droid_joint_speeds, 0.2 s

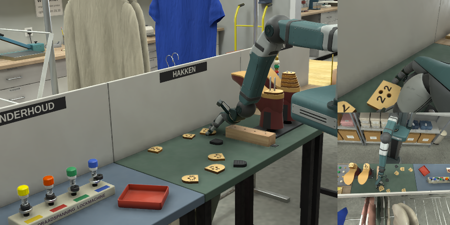R joints -9 77 81 -34 60, 747 140 816, 42 59 -69, 82 -58 0, 40, tips 15 7 124, 15 80 125, 7 43 69. Torso joints 738. Base. Camera -924 1005 1440, 89 -36 -28, -39 -92 -4

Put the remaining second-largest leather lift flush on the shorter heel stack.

[-0.01, -0.09, 0.06, -0.01, 0.06, 0.49, -0.001, -0.032, 0.000, 0.000, 0.039, 0.000, 0.000, 0.000, 0.005, -0.001, 0.000, 0.000, 0.00]
